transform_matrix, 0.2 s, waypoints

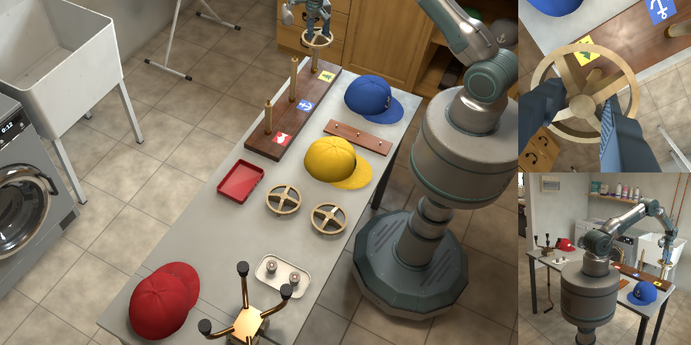R 719 -36 215, -1 -1 -100, 53 85 -1, 45. Base. Camera -215 1267 1422, 42 -44 -80, -73 -68 0
matrix: -0.847 0.532 -0.013 0.719 0.532 0.847 -0.008 -0.036 0.007 -0.014 -1.000 0.215; gripper: 0.045
base: 0.000 0.000 0.000

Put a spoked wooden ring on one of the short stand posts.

matrix: -0.845 0.535 -0.006 0.719 0.535 0.845 0.006 -0.036 0.008 0.002 -1.000 0.201; gripper: 0.036
